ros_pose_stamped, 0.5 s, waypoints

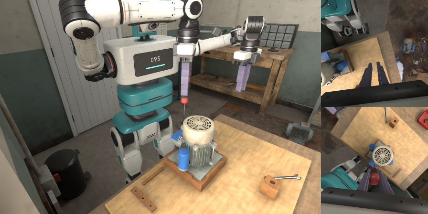R 367 -18 333, 0 0 -100, 65 -76 0, 28. L 396 293 269, 0 0 -100, -1 100 0, 18. Base. Camera 806 -425 597, -72 49 -49, 57 82 -2
right_pose: {position: {x: 0.3671, y: -0.0176, z: 0.3335}, orientation: {x: 0.937, y: 0.349, z: -0.002, w: 0.001}}
right_gripper: {position: 0.0285}
left_pose: {position: {x: 0.3963, y: 0.2927, z: 0.2694}, orientation: {x: -0.006, y: 1.000, z: 0.000, w: 0.000}}
left_gripper: {position: 0.0176}
base: {forward: 0.0000, left: 0.0000, turn_left: 0.000}

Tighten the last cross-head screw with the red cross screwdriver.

right_pose: {position: {x: 0.3656, y: -0.0175, z: 0.3336}, orientation: {x: 0.638, y: 0.770, z: -0.001, w: 0.000}}
right_gripper: {position: 0.0003}
left_pose: {position: {x: 0.3965, y: 0.2919, z: 0.2693}, orientation: {x: -0.003, y: 1.000, z: -0.002, w: -0.001}}
base: {forward: 0.0000, left: -0.0001, turn_left: -0.001}
